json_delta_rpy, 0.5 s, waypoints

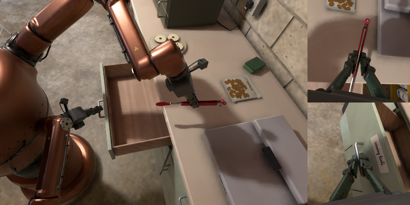R 302 276 768, 16 79 -60, 56 43 71, 9. L 727 371 1002, 44 23 -87, 46 -89 0, 11. Camera 714 -62 1586, -18 52 -84, 91 41 6

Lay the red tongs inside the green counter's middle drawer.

{"right": {"position": {"x": -0.3, "y": -0.3, "z": -0.3}, "rotation": {"roll": 0.0, "pitch": 0.4, "yaw": 0.0}, "grip": 0.00}, "left": {"position": {"x": -114.2, "y": -0.1, "z": 3.2}, "rotation": {"roll": 0.0, "pitch": 0.0, "yaw": -33.9}, "grip": 0.05}}
